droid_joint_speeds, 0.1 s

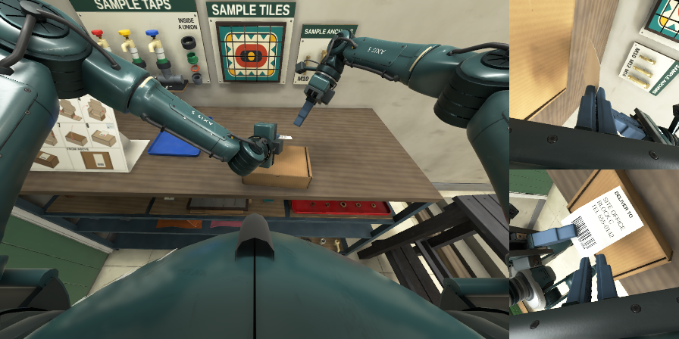R joints 99 21 -109 46 -40 95 -37, 552 -135 1007, -36 45 -82, 75 -39 -54, 8. L joints 108 8 -128 110 15 -59 41, 520 -64 972, 82 -40 -42, 44 -3 90, 0. Torso joints 387. Base. Head 0 50. Camera 107 0 1311, 64 0 -77, 0 -100 0

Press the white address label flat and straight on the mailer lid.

[0.21, -0.36, -0.20, 0.12, -0.66, -0.36, -0.38, 0.92, -0.01, 0.04, -0.03, 0.01, -0.06, 0.09, -0.03, 1.00, 0.000, 0.000, 0.000, 0.00, 0.00, 0.00]
